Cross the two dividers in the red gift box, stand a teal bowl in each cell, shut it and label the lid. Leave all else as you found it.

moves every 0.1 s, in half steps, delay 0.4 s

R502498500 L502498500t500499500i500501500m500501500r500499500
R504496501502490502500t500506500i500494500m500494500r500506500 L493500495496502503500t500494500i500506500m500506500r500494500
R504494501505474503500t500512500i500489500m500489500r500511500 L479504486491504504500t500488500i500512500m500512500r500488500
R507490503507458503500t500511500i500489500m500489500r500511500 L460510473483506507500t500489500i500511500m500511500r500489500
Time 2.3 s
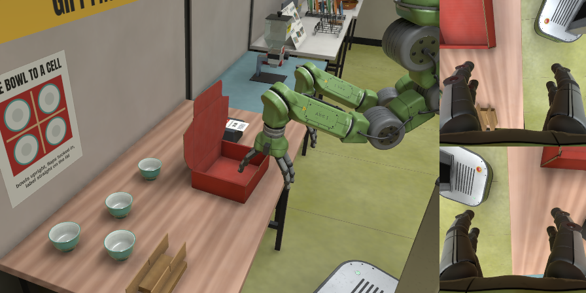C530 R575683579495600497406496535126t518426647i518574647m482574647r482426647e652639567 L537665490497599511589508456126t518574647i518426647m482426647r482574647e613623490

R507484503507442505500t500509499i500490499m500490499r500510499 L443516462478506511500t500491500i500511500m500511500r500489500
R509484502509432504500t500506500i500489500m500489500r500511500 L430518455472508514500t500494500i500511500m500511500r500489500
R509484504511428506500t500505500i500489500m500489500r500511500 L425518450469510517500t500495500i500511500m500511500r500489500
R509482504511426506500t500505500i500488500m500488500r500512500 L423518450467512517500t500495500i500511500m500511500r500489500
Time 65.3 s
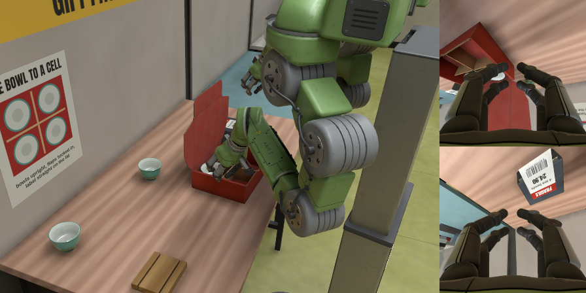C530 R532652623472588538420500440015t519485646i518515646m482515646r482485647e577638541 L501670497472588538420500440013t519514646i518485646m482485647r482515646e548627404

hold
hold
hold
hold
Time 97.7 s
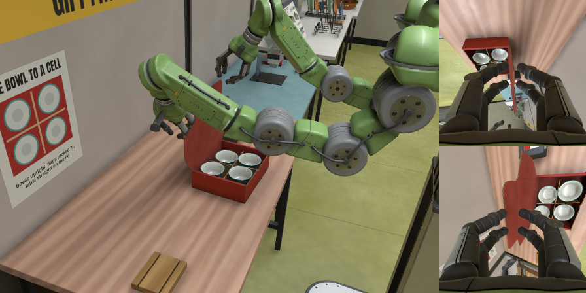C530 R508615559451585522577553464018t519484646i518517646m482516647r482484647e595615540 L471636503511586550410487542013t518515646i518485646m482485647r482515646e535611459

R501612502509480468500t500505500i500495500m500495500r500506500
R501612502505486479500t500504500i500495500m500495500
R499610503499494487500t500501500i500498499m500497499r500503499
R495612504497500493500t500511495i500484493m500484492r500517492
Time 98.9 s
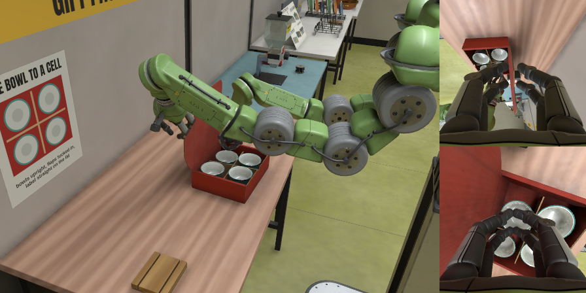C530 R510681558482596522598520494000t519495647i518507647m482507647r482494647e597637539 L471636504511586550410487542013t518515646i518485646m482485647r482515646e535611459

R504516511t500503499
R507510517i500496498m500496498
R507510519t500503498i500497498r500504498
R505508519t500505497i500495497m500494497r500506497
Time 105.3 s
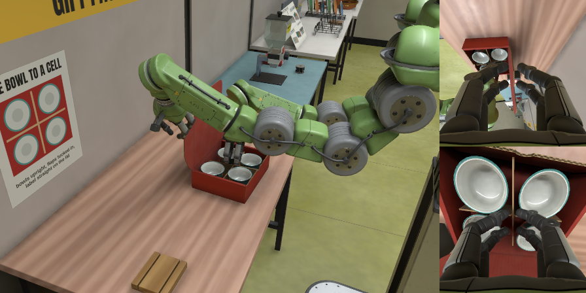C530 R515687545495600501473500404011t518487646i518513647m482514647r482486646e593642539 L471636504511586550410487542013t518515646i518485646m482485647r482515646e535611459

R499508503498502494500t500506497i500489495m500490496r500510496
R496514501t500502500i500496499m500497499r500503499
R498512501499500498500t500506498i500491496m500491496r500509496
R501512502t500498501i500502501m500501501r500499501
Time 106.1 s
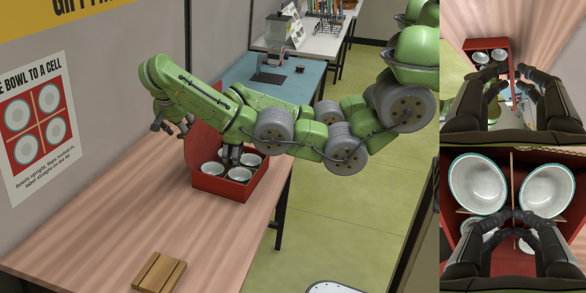C530 R514690545498600500471500404000t518492645i518505644m482506644r482493644e591641540 L471636504511586550410487542013t518515646i518485646m482485647r482515646e535611459

Ri500505502
hold
Ri500503501
Rt500505500i500495500m500495500r500504500
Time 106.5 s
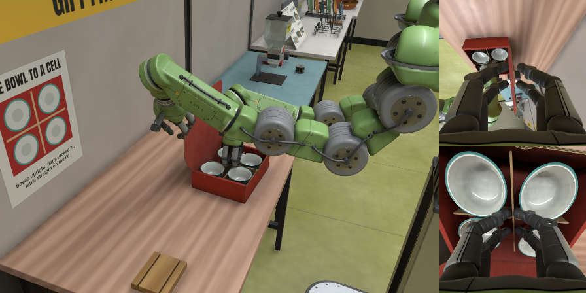C530 R514691545498600500471500404004t518489647i518509646m482510647r482489646e591642540 L471636503511586550410487542013t518515646i518485646m482485647r482515646e535611459

hold
Rt500505500i500493499m500495500r500504500
Rt500501499i500497499m500498499r500501500
Rt500506497i500490496m500491496r500508497
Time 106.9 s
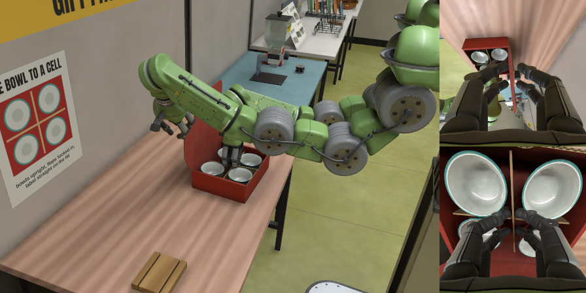C530 R514692545498600500471500404007t518489647i518512647m482511647r482489646e591642540 L471636504511586550410487542013t518515646i518485646m482485647r482515646e535611459

Rt500511494i500483492m500484492r500515492
Rt500514493i500480489m500480490r500520490
Rm500481490r500519490
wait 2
R501498502500502500500
R499498503500508500500
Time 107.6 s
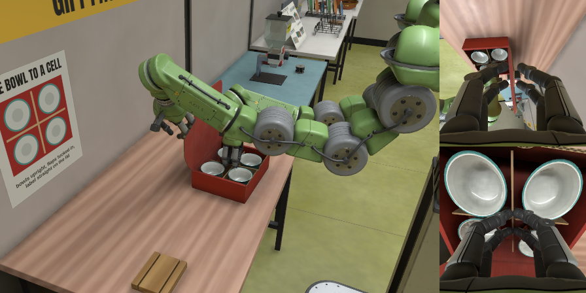C530 R514692545498600500471500404000t518493646i518507647m482506646r482493646e591642540 L471636504511586550410487542013t518515646i518485646m482485647r482515646e535611459

R497498503500514500500
R497500503500516500500
R497498503500516500500
R497498503500514500500
R497498503500510500500
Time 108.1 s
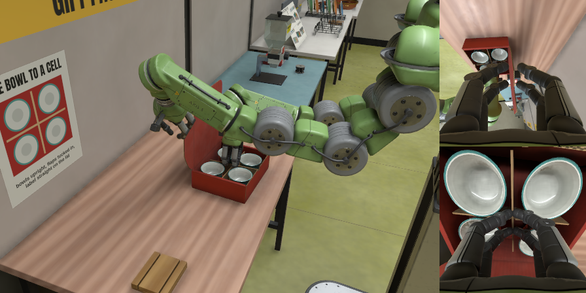C530 R513691545498600501469500405000t518493646i518507647m482506646r482493646e591642540 L471636504511586550410487542013t518515646i518485646m482485647r482515646e535611459

hold
hold
hold
Rt500507497i500490496m500491496r500509496
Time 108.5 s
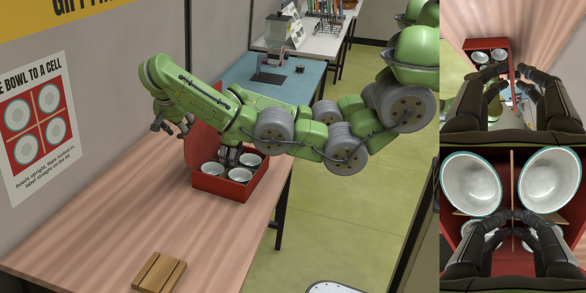C530 R512691546499600501458500409000t518493646i518507647m482506646r482493646e590641540 L471636504511586550410487542013t518515646i518485646m482485647r482515646e535611459

Rt501500500i500499500m500499500r500501500
Rt500499500i500501500m500501500r500499500
Rt500498500i500501500m500501500r500499500
Rt500498499i500502499m500502499r500498499
Rt500498499i500502499m500502499r500497499
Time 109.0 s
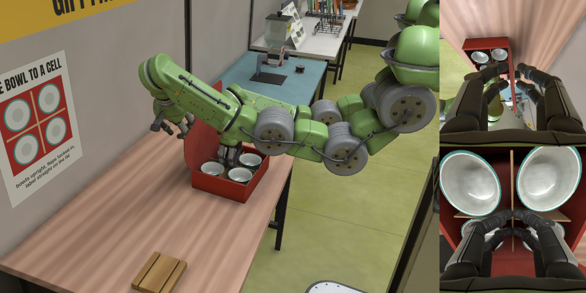C530 R512691546499600501456500410000t518493646i518507647m482506646r482493646e589641540 L471636504511586550410487542013t518515646i518485646m482485647r482515646e535611459

Rt500496500i500505500m500506500r500494500
Ri500504500
Rr500495501
Rt500499500r500496501
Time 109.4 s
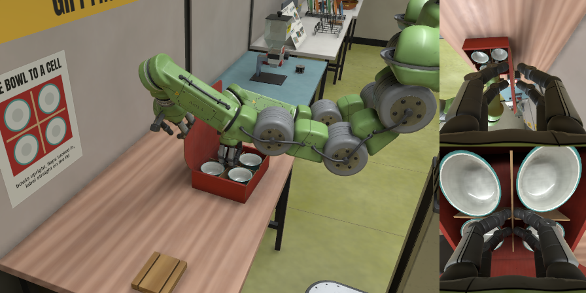C530 R512691546499600501456500410003t519491646i518509647m482509647r482491646e589641540 L471636504511586550410487542013t518515646i518485646m482485647r482515646e535611459

R502490499
R502472499
R503456501501496502500r500501500
R503446503502486506500r500502500
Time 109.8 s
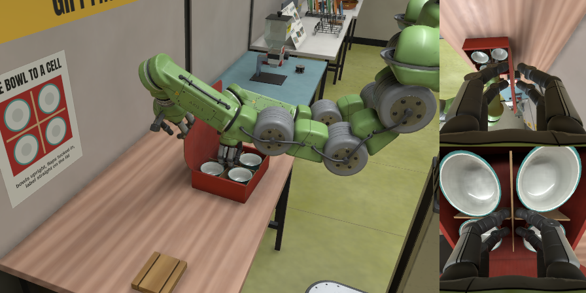C530 R512691546499600501456500410011t519487646i518513647m482513646r482486646e589641540 L471636504511586550410487542013t518515646i518485646m482485647r482515646e535611459

R503436507506470509500
R503424512512452515500
R504412516517440517500r500501500
R502404516520434518500
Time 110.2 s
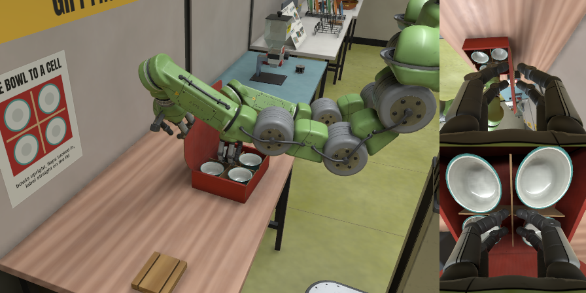C530 R512687546498600501457500410012t519486646i518514647m482514647r482484647e589639540 L471636504511586550410487542013t518515646i518485646m482485647r482515646e535611459

R502400516524430516500
R503400518526430518500
R503400518530432516500
R501398519534432515500
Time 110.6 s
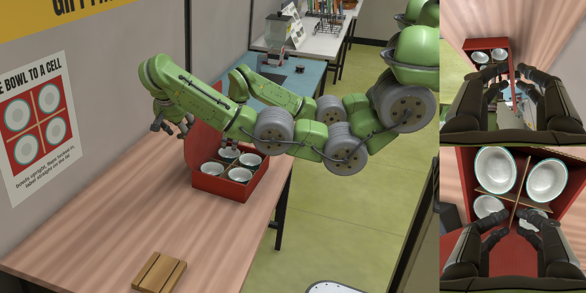C530 R511671548487599507487505401012t519486646i518514647m482514647r482486647e592636540 L471636504511586550410487542013t518515646i518485646m482485647r482515646e535611459

R501396519537434511500
R501398519540436510500
R495402519542438509500
R485412521542440507500
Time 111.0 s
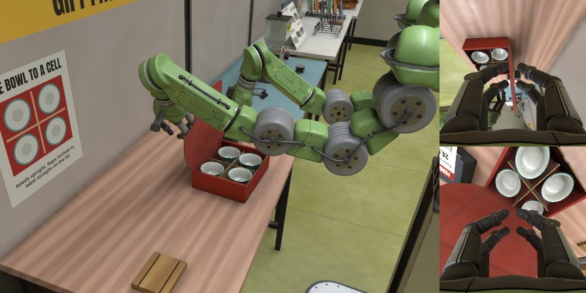C530 R511651552470594514534524409012t519486646i518514647m482514647r482486647e597631539 L471636504511586550410487542013t518515646i518485646m482485647r482515646e534611459

R472430526526454496500
R462454528503478475500
R456468526488494464500
R461478520485500467500
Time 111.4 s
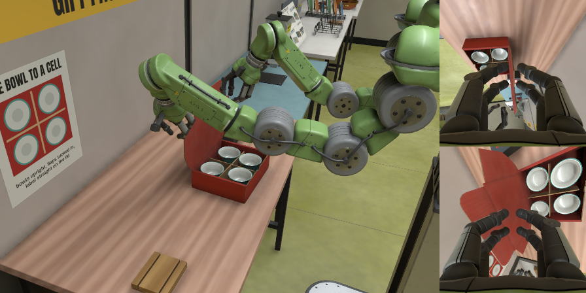C530 R510629556454586521566549444012t519486646i518514647m482514647r482486647e598624539 L471636504511586550410487542013t518515646i518485646m482485647r482515646e534611459

R474488515489500477500
R490494508494502490500
Re499472503
Re504482500
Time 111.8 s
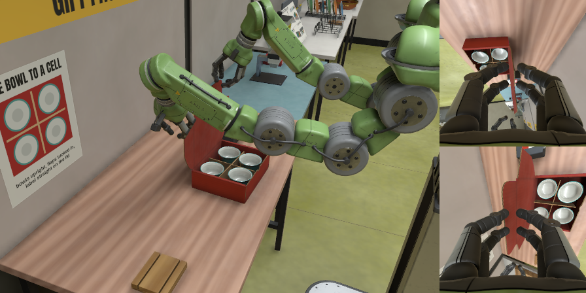C530 R502618561462591518583542463012t519486646i518514647m482514647r482486647e588607543 L471636504511586550410487542013t518515646i518485646m482485647r482515646e534611459

Re503484501
R503500501500500500500
Re503486501 Le496502501
R503502501t500496500i500504500m500503500r500497500e498500501 Lt501504500i500496500m500497500r500504500
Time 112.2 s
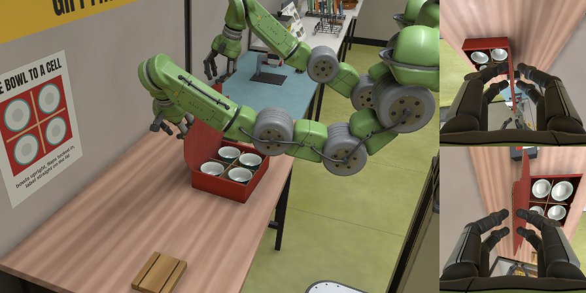C530 R498617563472595513587531460012t519486646i518514647m482514647r482486647e581597545 L470636504511586550410487542013t518515646i518485646m482485647r482515646e535611459

R506514500t500492500i500508500m500508500r500492500e496520501 Lt501506500i500494500m500494500r500506500e496500501
R508530499
R506536500i500505500 Lt500503500
R506542500 Li500498500
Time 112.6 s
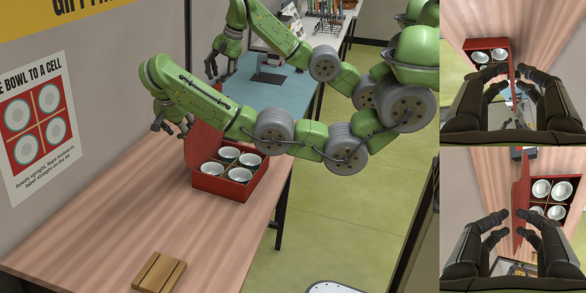C530 R498617563472595513586531460012t519486646i518514647m482514647r482486647e582596545 L471636504511586550410487542013t518515646i518485646m482485647r482515646e534612459

R504538500t500499500 Lr500501500
R503530501
R503516501
hold
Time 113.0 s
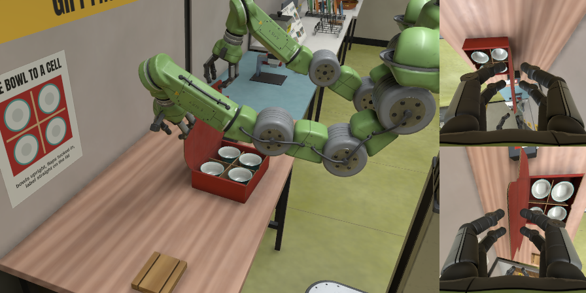C530 R499622563472595513586531460027t519479646i518521647m482521647r482479647e583602545 L471636504511586550410487542025t519521647i518480646m482480647r482520647e535612459

hold
hold
hold
Rt500503500i500497500m500497500r500503500 L508516514
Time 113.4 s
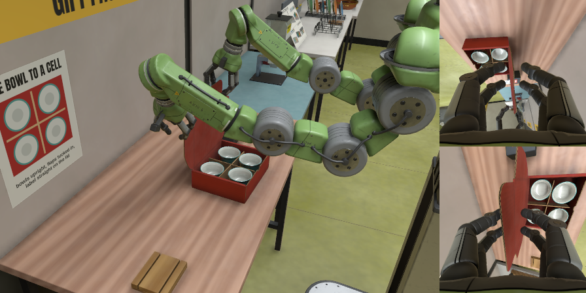C530 R499629563472595513586531460028t519478646i518522647m482522647r482478647e584607545 L471636504511586550410487542026t519521647i518479646m482479647r482521647e534612459

Rt500504500i500495500m500495500r500505500 L511532528499500498500e506516515
Rt500504500i500495500m500495500r500505500 L513540533e507516517
Rt500504500i500495500m500495500r500505500 L512532530e508516514
Rt500504500i500495500m500495500r500505500 L509520518e504516509
Rt500504500i500495500m500495500r500505500 Le500506504
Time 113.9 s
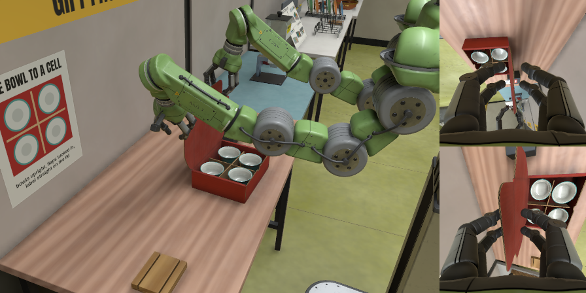C530 R499629563472595513586531460027t519479646i518521647m482522647r482479647e584607545 L471637504511586550410487542026t519521647i518479646m482479647r482521647e535613459

Rt500504500i500495500m500495500r500505500 L503496501500498500500
Rt500504500i500495500m500495500r500506500
R510500498504498509500t500504500i500495500m500495500r500506500 L504498500
R517504495509498522500t500504500i500495500m500495500r500506500
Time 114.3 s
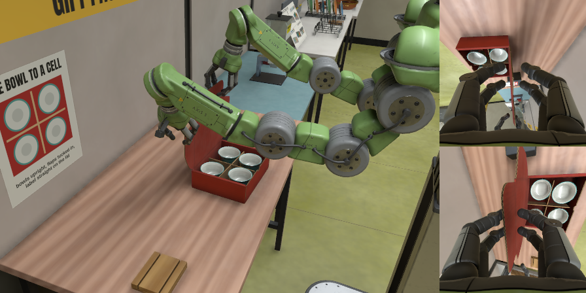C530 R499629563472595513586531460016t519484646i518515647m482515647r482484647e584607545 L473644510512586550410488542026t519521647i518479646m482479647r482521647e536616462

R526508490516500535500t500504500i500495500m500495500r500503499
R532512488519500544500t500501500i500498500m500499500r500503499
R532518488523500547500t500509495i500486493m500487493r500517492
R528524489524500549500t500519490i500475485m500475485r500530483
